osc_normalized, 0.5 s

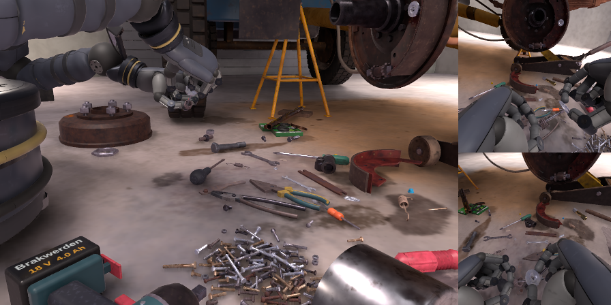R 482 238 241, -29 51 -81, 91 40 -7, 12, tips 17 28 107, 17 65 108, 7 45 63, -10 43 56, -22 42 51. L 464 274 205, 58 -49 -65, -75 -63 -20, 0, tips 18 -39 106, 19 -51 109, 7 -45 62, -10 -43 56, -22 -42 50. Camera 674 -421 327, -17 94 -29, 98 18 1

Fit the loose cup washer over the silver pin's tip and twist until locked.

[0.000, 0.003, -0.027, 0.000, 0.000, 0.000, 1.00, 0.000, 0.000, 0.000, 0.000, 0.000, 0.000, 0.000, 0.000, 0.000, 0.000, 0.000, 0.000, 0.000, 0.000, 0.000, 0.000, 0.000, 0.000, 0.000, 0.000, 0.000, 1.00, 0.000, 0.000, 0.000, 0.000, 0.000, 0.000, 0.000, 0.000, 0.000, 0.000, 0.000, 0.000, 0.000, 0.000, 0.000]
